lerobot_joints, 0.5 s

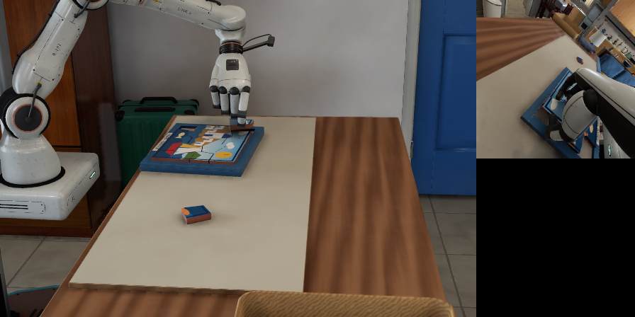R joints -33 27 86 -66 102 93, 609 190 61, 1 -1 -100, 12 -99 1, 27, tips 22 32 155, 24 95 156, 9 64 89, -14 60 80, -31 59 72. Torso joints 385. Base. Camera 861 -1649 697, -13 92 -37, 99 13 -3
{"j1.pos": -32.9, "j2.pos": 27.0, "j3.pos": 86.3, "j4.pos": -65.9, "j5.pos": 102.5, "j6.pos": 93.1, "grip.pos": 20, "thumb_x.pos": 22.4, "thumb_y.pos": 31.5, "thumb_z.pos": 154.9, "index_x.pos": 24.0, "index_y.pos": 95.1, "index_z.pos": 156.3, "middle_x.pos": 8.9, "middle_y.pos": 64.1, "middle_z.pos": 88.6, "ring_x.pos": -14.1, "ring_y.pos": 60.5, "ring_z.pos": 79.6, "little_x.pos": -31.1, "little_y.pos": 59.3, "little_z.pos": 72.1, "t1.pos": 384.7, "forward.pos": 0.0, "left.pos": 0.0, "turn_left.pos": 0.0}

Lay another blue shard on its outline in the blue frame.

{"j1.pos": -33.7, "j2.pos": 28.4, "j3.pos": 84.0, "j4.pos": -65.9, "j5.pos": 104.3, "j6.pos": 92.0, "grip.pos": 9, "thumb_x.pos": 24.1, "thumb_y.pos": 47.1, "thumb_z.pos": 150.3, "index_x.pos": 26.2, "index_y.pos": 81.1, "index_z.pos": 150.6, "middle_x.pos": 8.9, "middle_y.pos": 64.2, "middle_z.pos": 88.5, "ring_x.pos": -14.3, "ring_y.pos": 60.8, "ring_z.pos": 79.4, "little_x.pos": -30.3, "little_y.pos": 58.6, "little_z.pos": 72.9, "t1.pos": 384.7, "forward.pos": 0.0, "left.pos": 0.0, "turn_left.pos": 0.0}
